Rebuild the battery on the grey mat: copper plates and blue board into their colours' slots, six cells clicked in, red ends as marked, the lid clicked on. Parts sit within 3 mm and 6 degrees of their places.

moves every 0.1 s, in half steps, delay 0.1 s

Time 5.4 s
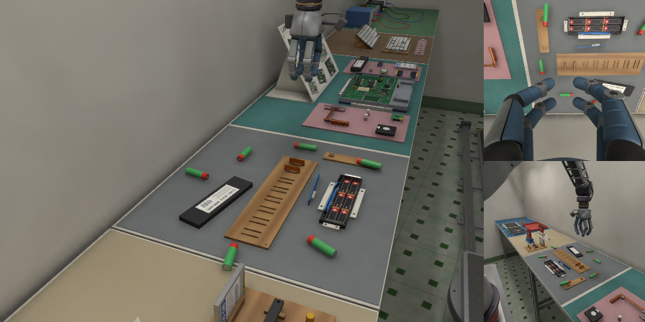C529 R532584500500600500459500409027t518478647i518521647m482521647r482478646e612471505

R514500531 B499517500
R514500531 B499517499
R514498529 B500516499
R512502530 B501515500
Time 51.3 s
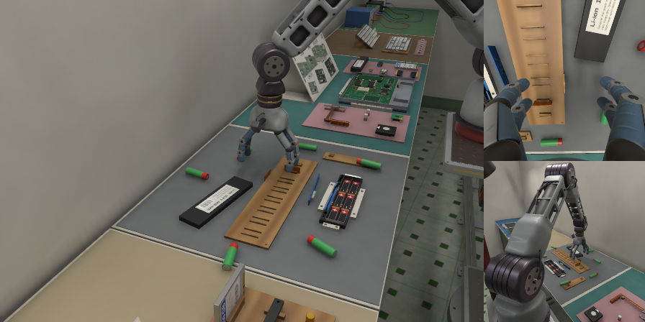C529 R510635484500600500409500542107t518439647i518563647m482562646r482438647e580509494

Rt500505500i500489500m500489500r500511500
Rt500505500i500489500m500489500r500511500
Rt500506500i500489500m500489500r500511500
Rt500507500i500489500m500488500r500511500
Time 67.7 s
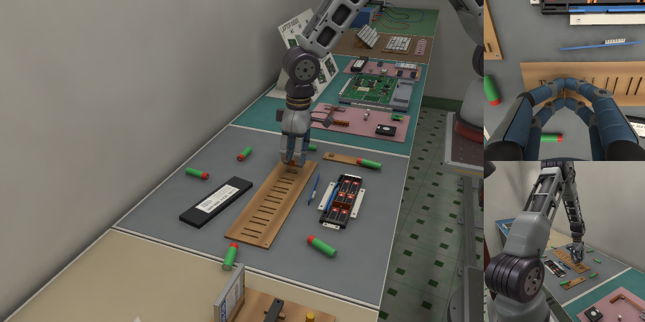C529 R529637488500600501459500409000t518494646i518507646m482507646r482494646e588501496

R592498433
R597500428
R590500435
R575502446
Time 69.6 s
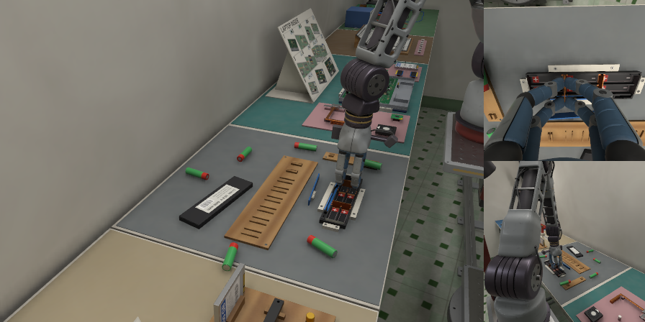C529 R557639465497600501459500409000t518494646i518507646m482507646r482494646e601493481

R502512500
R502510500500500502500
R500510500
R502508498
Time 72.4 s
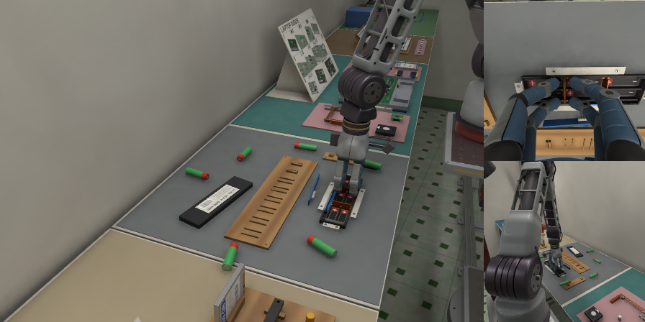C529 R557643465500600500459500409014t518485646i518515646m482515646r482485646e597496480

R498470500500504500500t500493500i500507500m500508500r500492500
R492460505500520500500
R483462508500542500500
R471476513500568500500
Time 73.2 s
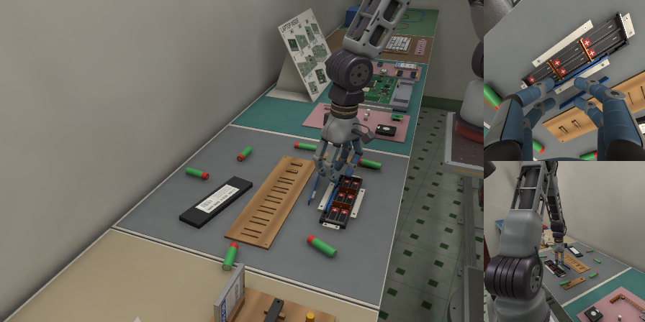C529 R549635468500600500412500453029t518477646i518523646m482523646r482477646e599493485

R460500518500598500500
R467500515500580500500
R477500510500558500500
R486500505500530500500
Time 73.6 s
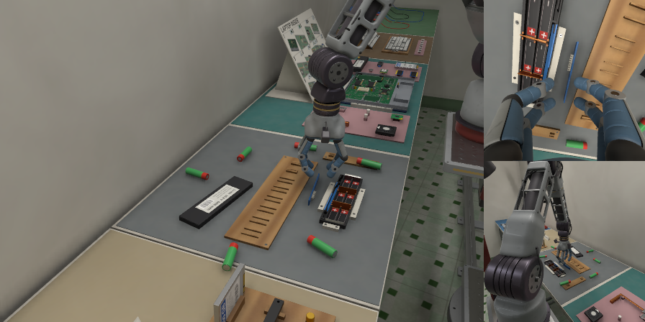C529 R541635472500600500402500520029t518477646i518523646m482523646r482477646e595496487

R494500503500510502500
hold
hold
hold
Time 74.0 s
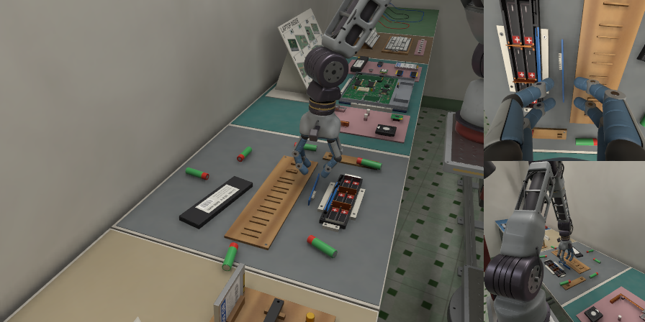C529 R539635473499600500406500534029t518477646i518523646m482523646r482477646e594496488

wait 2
R505508510502502498500t500503500i500497500m500497500r500503500
R510516519t500504500i500496500m500496500r500504500
R510526519t500504500i500496500
R507532511t500504500i500496500m500496500r500504500
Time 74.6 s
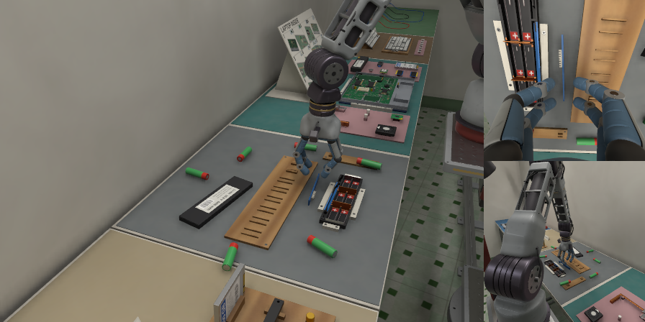C529 R540636475500600500406500534025t518480646i518521646m482521646r482479646e594497488

R503536506t500504500i500496500m500496500r500504500
R502532502i500496500m500496500r500504500
R500524500t500501500i500499500m500499500r500501500
R500512500t500505499i500492498m500492498r500508498
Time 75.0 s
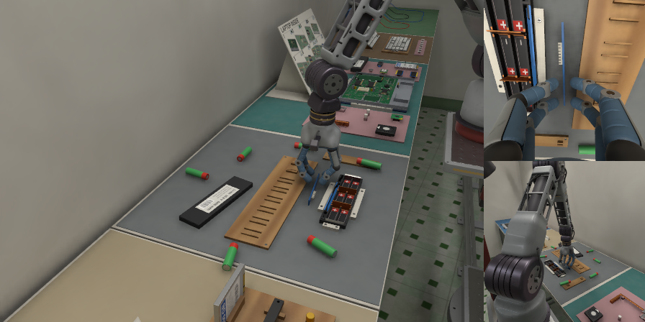C529 R541643476500600500406500534016t518485646i518516646m482517646r482483646e590500488

Rt500501500i500499500m500498500r500502500
Rt500503499i500495498m500495498r500505498
Rt500499501i500501501m500502501r500498501
Rt500503501i500498501m500498501r500502501
hold
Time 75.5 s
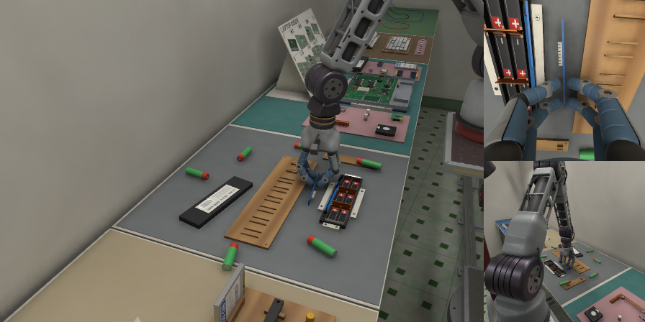C529 R541645476500600501406500534008t518487646i518512645m482512645r482488645e589501488

Rt500505501i500496501m500497501r500503501
Rt500505500i500495500m500496500r500504500
Rt500506500i500495500m500495500r500505500
Rt500502500i500499500m500495500r500505500
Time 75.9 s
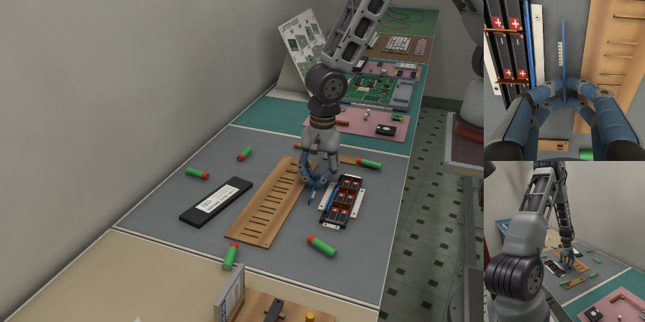C529 R541645476500600501406500534002t518492647i518509647m482510647r482490647e589501488

Rt500502499i500498499m500499500r500501500
Rt500507496i500490495m500492496r500508496
Rt500512494i500482492m500484492r500515492
Rt500515492i500478489m500480489r500519489
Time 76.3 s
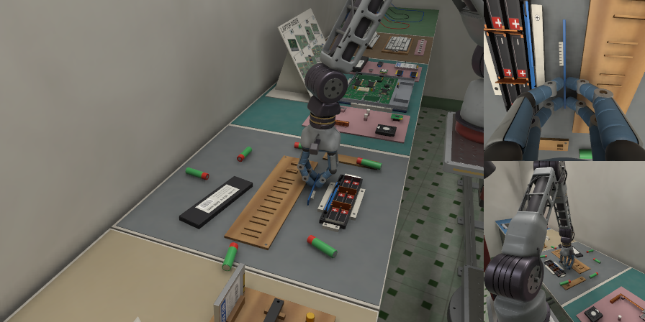C529 R541645476500600501406500534000t518493647i518509647m482508647r482492647e589501488

R500498500m500481490r500518490
R500486500i500480490
R500474500t500514493r500517491
R500462498500496500500
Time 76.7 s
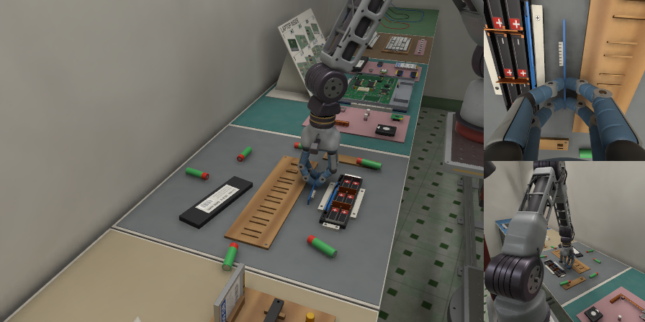C529 R541644476500600501406500534000t518494646i518508646m482507646r482494646e589501488

R502460496500488498500
R501472490500464500500
R502490482500438500500
R506498475500416500500
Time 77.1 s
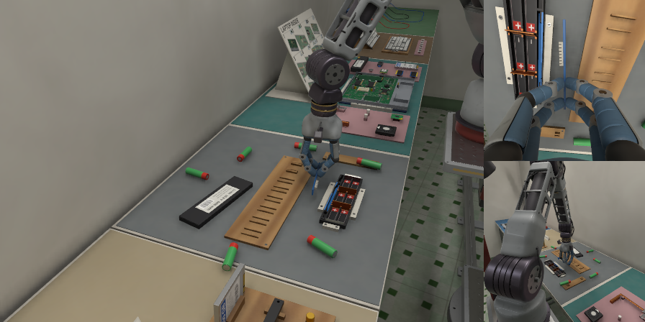C529 R541636475500600500403500522000t518494646i518508647m482507646r482494646e594496489

R505500471500404500500
R507500471500398500500
R507500471500396498500
R505500471500396498500
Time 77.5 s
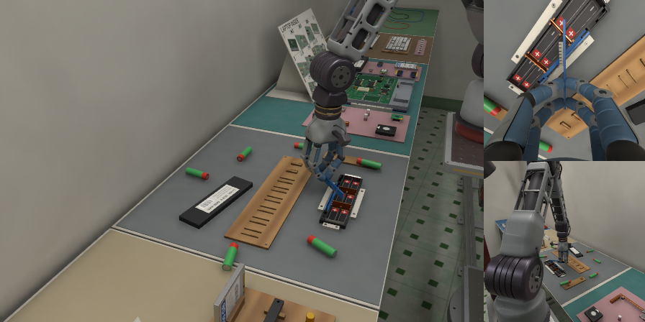C529 R542636470500600501410500456000t518494646i518508647m482507646r482494646e595496485

R505500469498398500500
R507500469498398500500
R507500471500396500500
R505500471500396500500
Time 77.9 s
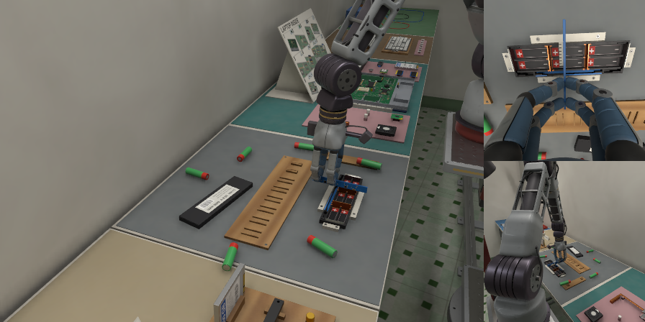C529 R543636463500600500465500406000t518494646i518508647m482507646r482494646e596497482

R505500471500396500500
R507500471500396500500
R507500471500398500500
R505500471500402500500
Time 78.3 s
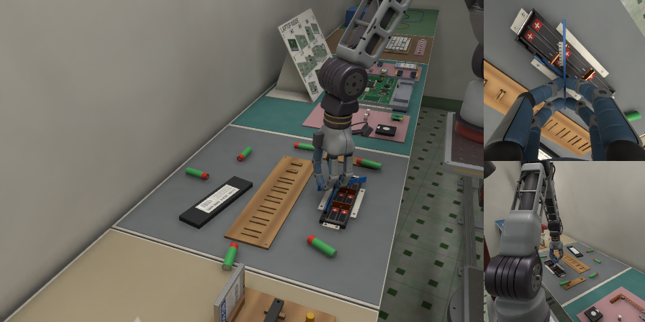C529 R545636457499600500541500409000t518494646i518508647m482507646r482494646e597497479

R505502473500408500500
R504504482500432500500
R503506488500458500500
R501508494500480500500
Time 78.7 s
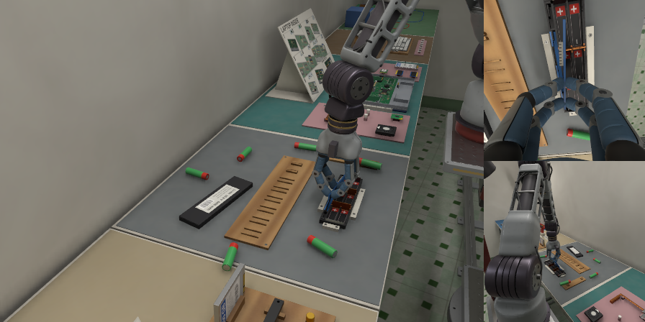C529 R546637452499600500587501451000t518494646i518508647m482507646r482494646e597497476

R500508498
hold
R500502500
hold
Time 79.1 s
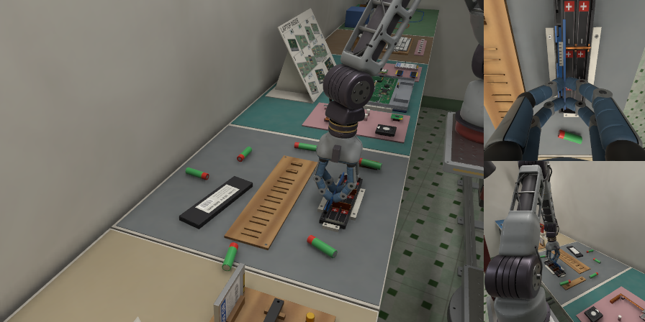C529 R546638451499600500591501459000t518494646i518508647m482507646r482494646e597498475

hold
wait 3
R494506505500500498500
R489512509
R491516507504498498500
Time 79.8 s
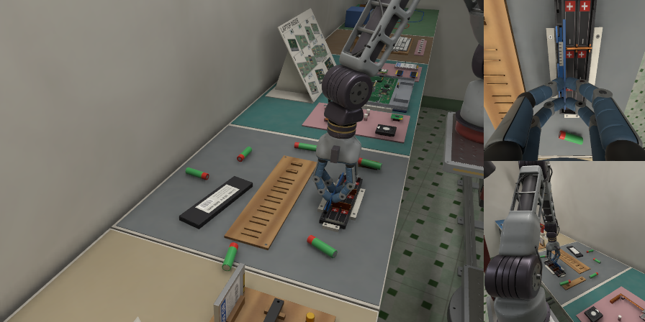C529 R545639451500600500591500459000t518494646i518508647m482507646r482494646e596499475

R498514500506498497500
R500514498
R500510500
R500508498
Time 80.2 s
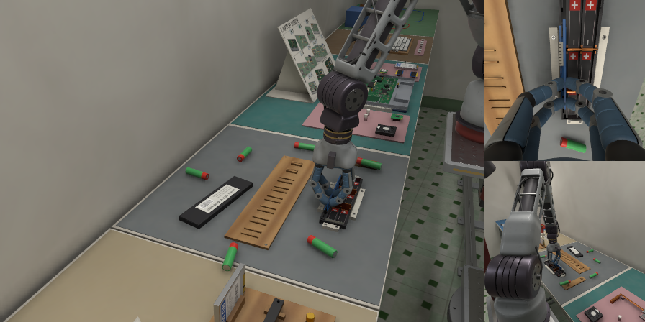C529 R545642452501600502592500460000t518494646i518508647m482507646r482494646e593502474

R500504496
R500502498498500502500i500479489
R500500502494500503500
R500502502494500503500
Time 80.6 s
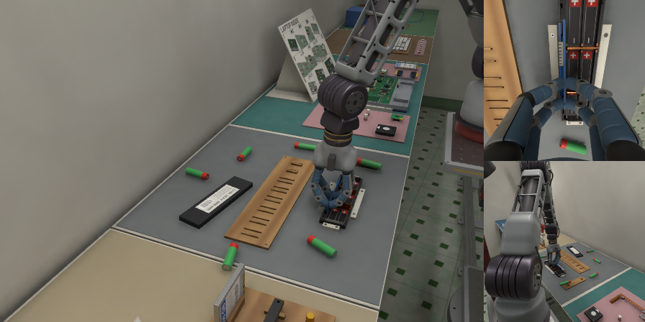C529 R545643451500600501592500460000t518494646i518508646m482507646r482494646e593502473

hold
R500502500498500500500
hold
hold
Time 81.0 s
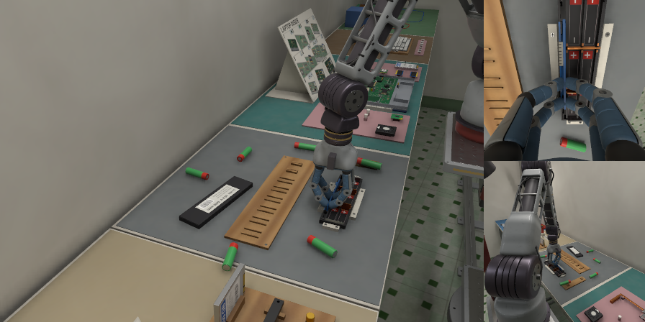C529 R544643452500600499591500460000t518494646i518508646m482507646r482493646e593502474

hold
Rt500507497i500489495m500490496r500509496
Rt500501500i500499500m500499500r500501500
Rt500499500i500501500m500501500r500499500
hold
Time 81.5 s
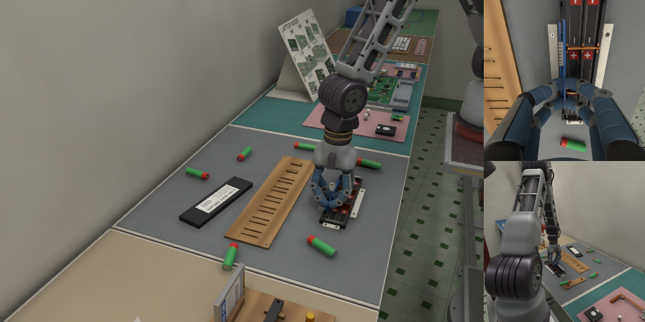C529 R544643452500600499591500460000t518493647i518509647m482508647r482492646e593502474

Rt500499499i500500499m500501499r500500499
Ri500501499r500499499
Rt500495500i500505500m500505500r500495500
Rt500493500i500507500m500506500r500492500
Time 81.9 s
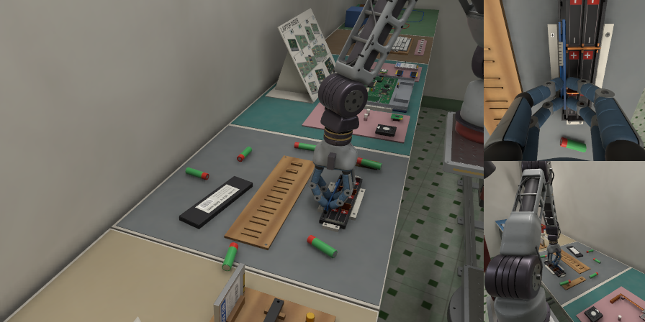C529 R544643452500600499592500460003t518491646i518510646m482510646r482491646e593502474

Ri500505500r500494501
Ri500502500r500497501
Rm500501500
hold
R500488500
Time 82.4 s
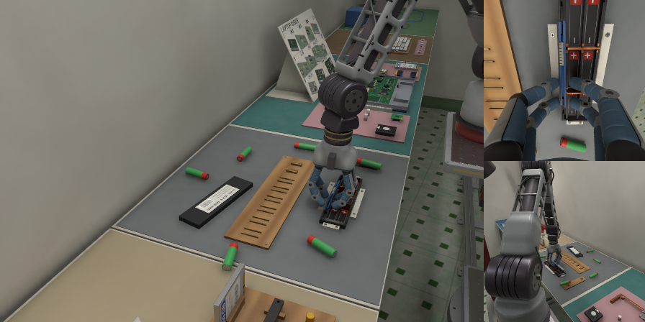C529 R544643452500600499592500460015t518485647i518516646m482515646r482484647e593502474

R500470500
R500464500
R500474500
R500488500
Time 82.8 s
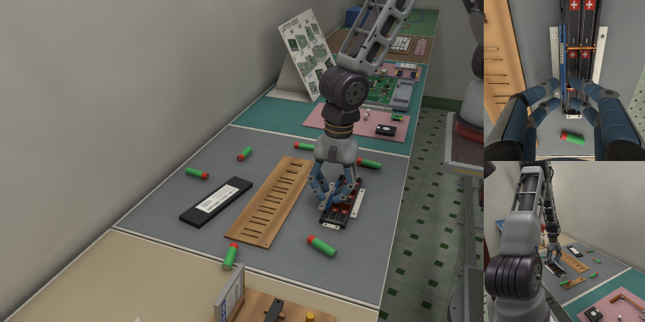C529 R544638452500600499592500460015t518485647i518516646m482515646r482485647e595499476

hold
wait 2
Rt500497501i500502501m500503502r500498501
Rt500483505i500516505m500517505r500484504
Rt500466505i500537505m500537505r500462505
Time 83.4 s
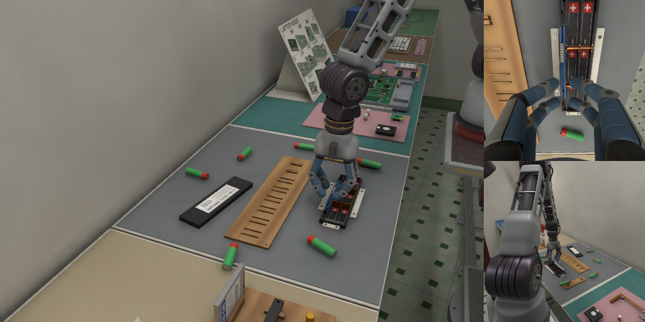C529 R545637452500600499592500460016t518484647i518516647m482516647r482484647e596498476

Rt500450500i500550500m500550500r500450500
Rt500461496i500543495m500543495r500457495
Rt500474494
hold
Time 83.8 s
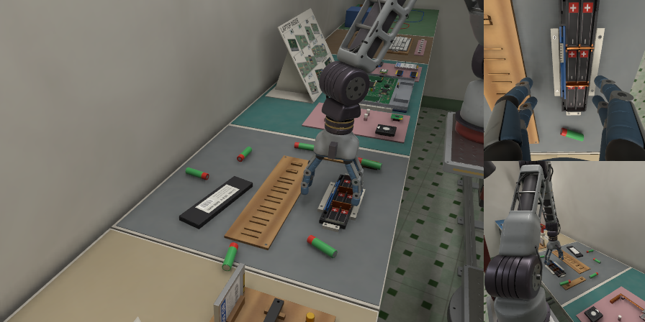C529 R544637452500600499592500460112t518435650i518563650m482563650r482437650e596498476

hold
hold
Rt500501500
R496500504t500510500i500497500m500496500r500504500
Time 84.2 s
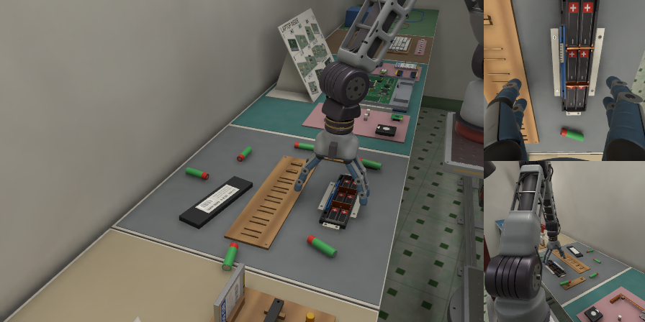C529 R545637452500600499592500460126t518425646i518574647m482574646r482426647e596498476

R491500511t500513500i500493500m500493500r500507500
R478500526t500512500i500490500m500490500r500510500
R466500542500502500500t500508500i500490500m500490500r500510500
R457502552t500506500i500490500m500489500r500510500
